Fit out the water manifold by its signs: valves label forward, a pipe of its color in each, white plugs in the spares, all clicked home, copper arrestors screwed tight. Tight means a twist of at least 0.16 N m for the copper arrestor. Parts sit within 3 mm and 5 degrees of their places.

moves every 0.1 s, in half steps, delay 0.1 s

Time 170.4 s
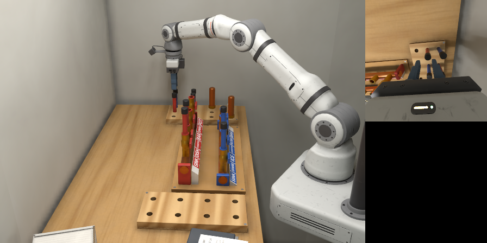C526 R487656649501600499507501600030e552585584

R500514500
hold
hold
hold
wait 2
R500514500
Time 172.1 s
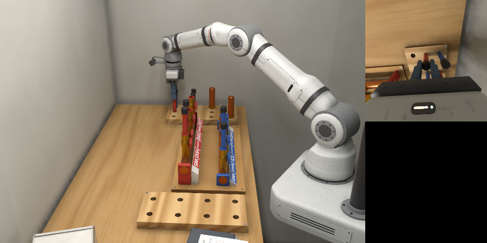C526 R487666650500600499507501600019e550587585

hold
hold
hold
R500482500
R500458500
R502426494
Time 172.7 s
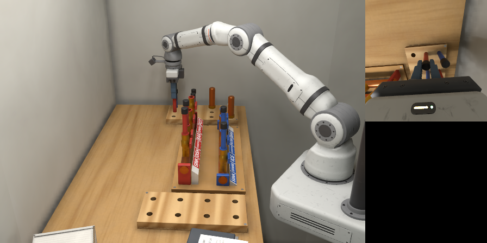C526 R487662649500600499507501600019e551586585

R505404483
R509400460
R513410437
R519426418
R521438407
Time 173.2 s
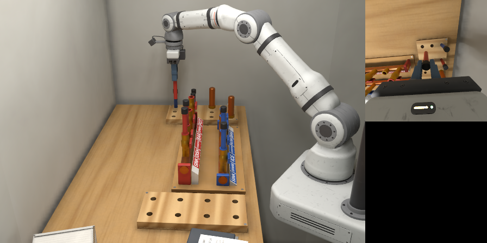C526 R490638637500600500507500600019e557570574

R522452402
R523458398
R523464395
R523464395
R523464395
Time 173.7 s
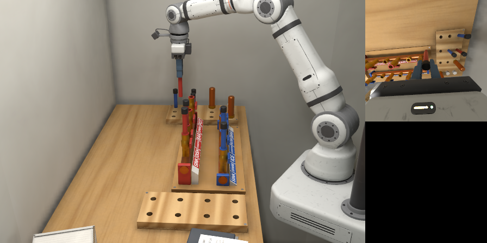C526 R496627610500600500507500600019e569552555

R523464395
R523466395
R522468397
R520480408
R516494427
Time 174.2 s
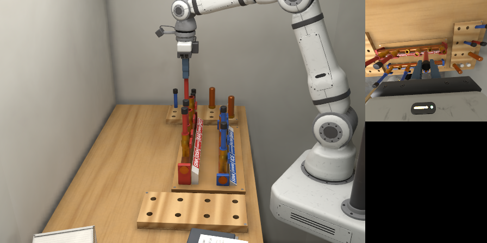C526 R502619582500600500507500600019e582543539

R509510457
R503520484
R498516499
hold
hold
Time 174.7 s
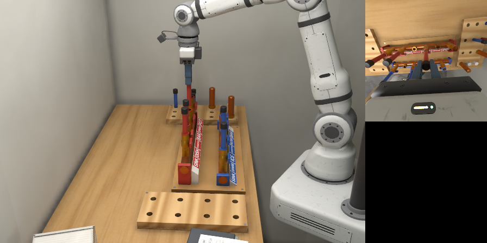C526 R503622577501600499507501600019e583542537

hold
R500508500
R500516500
R499518502
R500516500
R500520500
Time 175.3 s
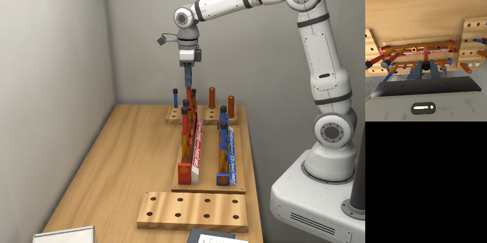C526 R503625577500600499507501600019e582542537

R500524500
R500522500
R500518500
R500518500
R500520500
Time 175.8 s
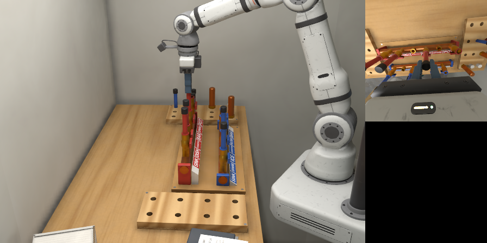C526 R503631577500600499507501600019e581543538

R500528500
R500536500500500500500
hold
hold
R499514502
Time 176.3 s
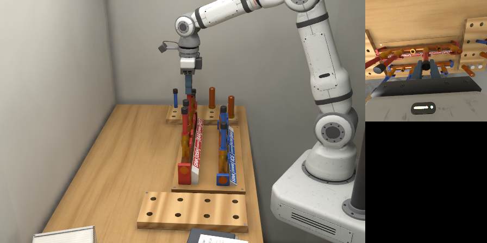C526 R503631577499600500507500600019e581543538

R500498500
R500494500
hold
hold
R500494500500500500511
R500496500
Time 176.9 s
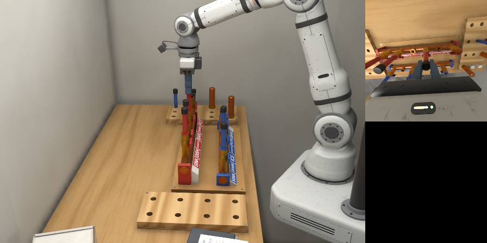C526 R503631577500600500507500600019e582543538

R500494500
R501492498
R500480500
R500464500
R502438504
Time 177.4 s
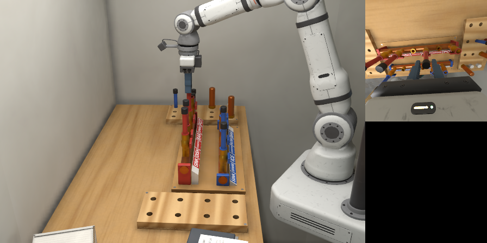C526 R503627577500600500507500600030e583542537

R502420513
R504434538
R506464566
R504504586
R506532593
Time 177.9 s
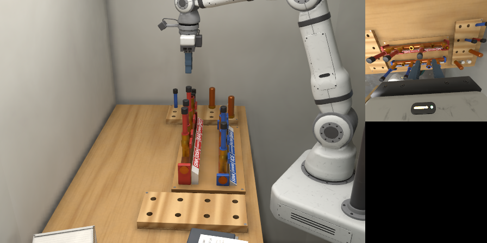C526 R504613587500600500507500600030e582543541

R506550593
R506556590
R506558587
R504558586
R506558587
